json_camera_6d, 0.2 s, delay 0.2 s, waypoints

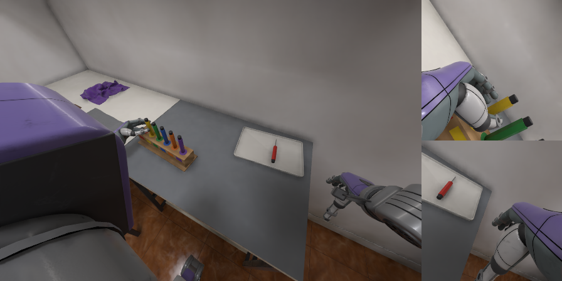R 344 164 404, 0 66 75, 57 -62 54, 96, tips 15 -12 123, 21 106 124, 4 106 125, -13 107 122. L -272 -60 602, 98 -13 12, 18 70 -69, 28, tips 15 -25 124, 24 -68 126, 6 -68 125, -10 -40 66. Base. Head 34 49. Camera 1327, 0 -66 -75
{"right": {"position": [0.344, 0.164, 0.404], "rotation": [-0.825, -0.425, 0.373, 0.565, -0.620, 0.544], "gripper": 0.096, "thumb": [0.015, -0.012, 0.123], "index": [0.021, 0.106, 0.124], "middle": [0.004, 0.106, 0.125], "ring": [-0.013, 0.107, 0.122]}, "left": {"position": [-0.272, -0.060, 0.602], "rotation": [-0.004, -0.699, -0.715, 0.176, 0.703, -0.689], "gripper": 0.028, "thumb": [0.015, -0.025, 0.124], "index": [0.024, -0.068, 0.126], "middle": [0.006, -0.068, 0.125], "ring": [-0.010, -0.040, 0.066]}, "base": [0.000, 0.000, 0.000], "head": [0.601, 0.850]}

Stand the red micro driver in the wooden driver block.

{"right": {"position": [0.343, 0.164, 0.404], "rotation": [-0.825, -0.425, 0.373, 0.565, -0.620, 0.544], "gripper": 0.096, "thumb": [0.015, -0.012, 0.123], "index": [0.021, 0.106, 0.124], "middle": [0.004, 0.106, 0.125], "ring": [-0.013, 0.107, 0.122]}, "left": {"position": [-0.292, -0.079, 0.575], "rotation": [-0.005, -0.699, -0.715, 0.176, 0.703, -0.689], "gripper": 0.028, "thumb": [0.015, -0.026, 0.124], "index": [0.024, -0.068, 0.126], "middle": [0.007, -0.068, 0.125], "ring": [-0.010, -0.040, 0.066]}, "base": [0.000, 0.000, 0.000], "head": [0.599, 0.850]}
